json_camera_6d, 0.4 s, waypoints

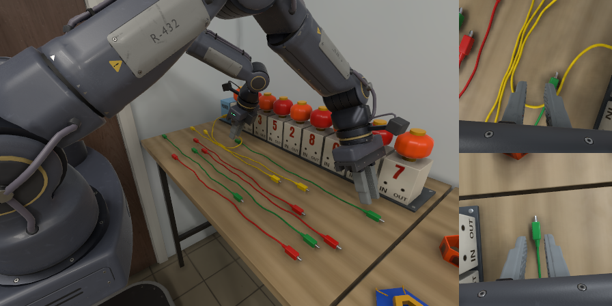R 299 91 511, 28 95 11, -82 30 -48, 21. L 20 -68 850, -27 70 67, 63 -39 67, 21. Base. Camera 379, -5 -89 -46
{"right": {"position": [0.299, 0.091, 0.511], "rotation": [0.491, -0.047, -0.870, -0.824, 0.298, -0.481], "gripper": 0.021}, "left": {"position": [0.020, -0.068, 0.850], "rotation": [-0.726, -0.600, 0.335, 0.633, -0.393, 0.667], "gripper": 0.021}, "base": [0.000, 0.000, 0.000]}

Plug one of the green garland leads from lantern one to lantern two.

{"right": {"position": [0.299, 0.091, 0.511], "rotation": [0.491, -0.046, -0.870, -0.824, 0.298, -0.481], "gripper": 0.021}, "left": {"position": [0.018, -0.069, 0.852], "rotation": [-0.572, -0.671, 0.471, 0.792, -0.303, 0.530], "gripper": 0.021}, "base": [0.000, 0.000, 0.001]}
